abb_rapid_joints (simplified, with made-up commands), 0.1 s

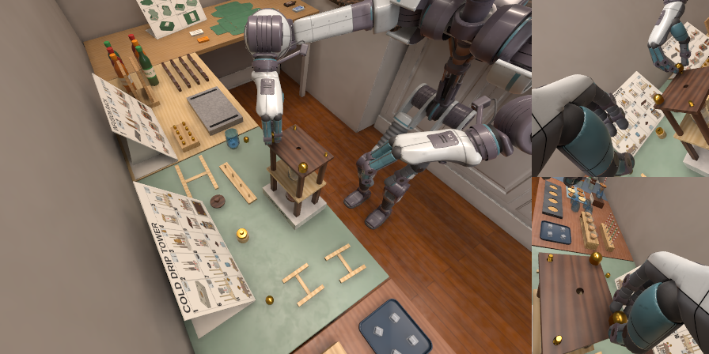R joints 94 41 -50 101 77 -79 1, 759 -107 339, 1 2 -100, 64 77 2, 16, tips 22 38 153, 34 74 155, 9 75 155. L joints 140 69 -108 123 76 -38 30, 684 195 394, 28 -19 -94, -77 54 -34, 36, tips 21 -30 153, 34 -86 155, 9 -86 154. Torso joints 468. Base. Camera 1063 317 861, -31 -49 -82, -81 58 -4
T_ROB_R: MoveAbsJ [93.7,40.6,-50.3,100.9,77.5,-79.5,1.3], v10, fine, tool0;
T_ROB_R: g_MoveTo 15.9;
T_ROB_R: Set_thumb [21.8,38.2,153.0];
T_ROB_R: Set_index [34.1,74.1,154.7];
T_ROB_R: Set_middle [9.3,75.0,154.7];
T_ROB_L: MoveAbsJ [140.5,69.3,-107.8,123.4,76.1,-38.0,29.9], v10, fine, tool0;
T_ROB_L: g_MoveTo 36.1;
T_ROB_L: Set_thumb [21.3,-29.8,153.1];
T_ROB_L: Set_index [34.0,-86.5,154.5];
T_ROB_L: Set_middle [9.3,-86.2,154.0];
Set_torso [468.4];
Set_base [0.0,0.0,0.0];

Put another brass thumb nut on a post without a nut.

T_ROB_R: MoveAbsJ [93.1,40.7,-50.3,100.9,77.2,-79.1,1.1], v40, fine, tool0;
T_ROB_R: g_MoveTo 1.2;
T_ROB_R: Set_thumb [22.7,54.3,148.2];
T_ROB_R: Set_index [32.6,66.5,152.4];
T_ROB_R: Set_middle [8.4,66.8,151.3];
T_ROB_L: MoveAbsJ [140.5,69.3,-107.8,123.4,76.2,-38.0,29.9], v10, fine, tool0;
T_ROB_L: g_MoveTo 36.5;
T_ROB_L: Set_thumb [21.6,-29.3,153.1];
T_ROB_L: Set_index [33.2,-87.1,154.5];
Set_base [0.0,-0.1,0.0];
